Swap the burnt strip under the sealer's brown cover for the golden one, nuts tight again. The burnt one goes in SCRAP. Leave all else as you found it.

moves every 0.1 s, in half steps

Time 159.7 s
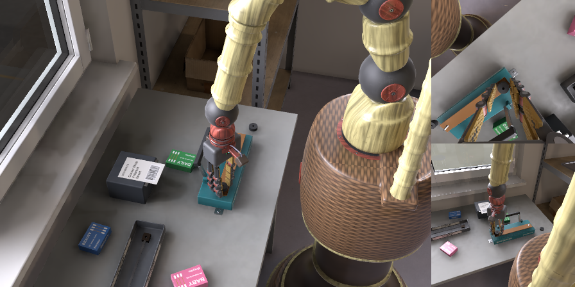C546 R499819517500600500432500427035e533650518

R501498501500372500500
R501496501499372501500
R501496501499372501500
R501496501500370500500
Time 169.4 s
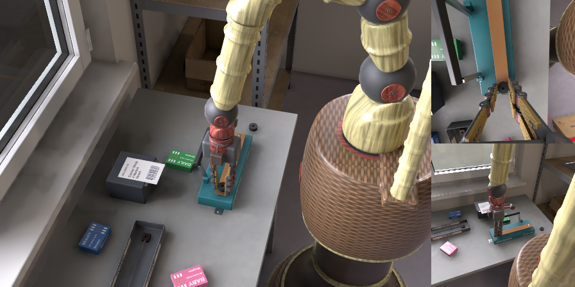C546 R499819517500600500592500460025e532650518

R503496503500620500500
R503496503501618499500
R503496503501618499500
R503496503501620499500
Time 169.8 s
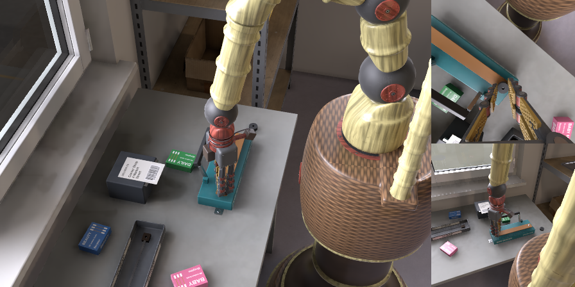C546 R499819517500600500533500406025e532650518

R503496503500620500500
R503496503501620499500
R503496503501618499500
R504496501501610499500
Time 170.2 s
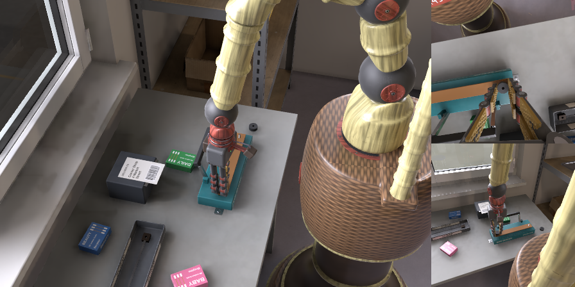C546 R499819517500600500453499412025e532650518

R504496501501600499500
R504496501501590499500
R504496501501582499500
R504496501501574499500
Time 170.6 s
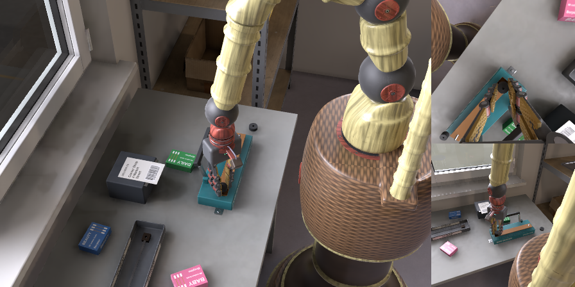C546 R499819517499600500409499457025e532650518

R504496501501570499500
R503496500501564499500
R503496500499560499500
R503496500499558499500
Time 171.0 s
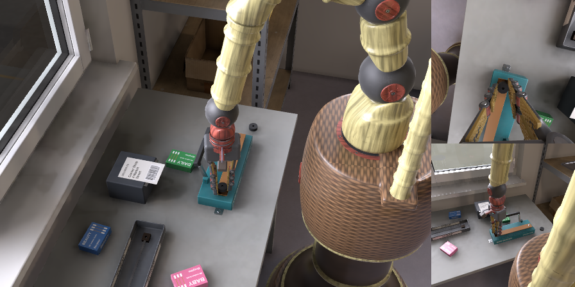C546 R499820517499600500400499500025e532650518

R503496500499558499500
R503496500500546500500
R501496501500498500500
hold
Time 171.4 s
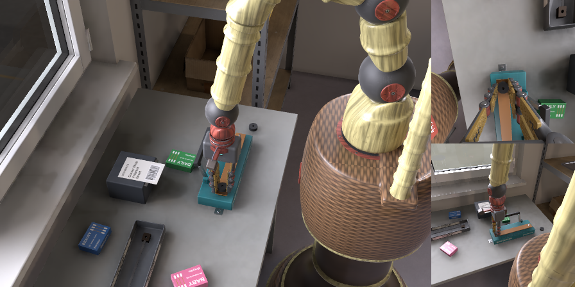C546 R499820517500600500403500524025e532650518

hold
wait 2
R501496501500496500517
hold
hold
